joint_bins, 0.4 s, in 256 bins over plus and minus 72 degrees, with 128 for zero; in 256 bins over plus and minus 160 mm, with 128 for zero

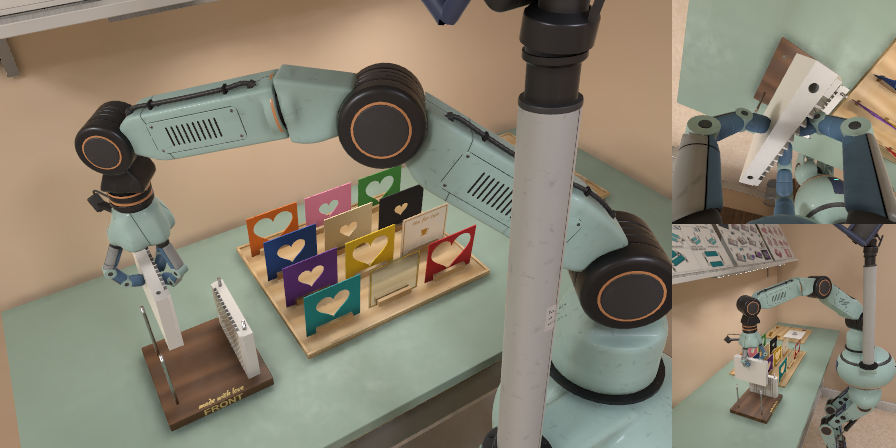R joints -54 46 52 -7 77 147, 377 524 256, 1 0 -100, -2 -100 0, 25, tips 0 -24 132, 15 10 133, -16 10 132. Torso joints 273. Base. Camera -340 584 876, 69 -37 -62, -49 -87 -4

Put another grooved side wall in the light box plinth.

127 142 104 129 141 129 18 128 128 128 128 128 128 128 128 128 128 128 128 128
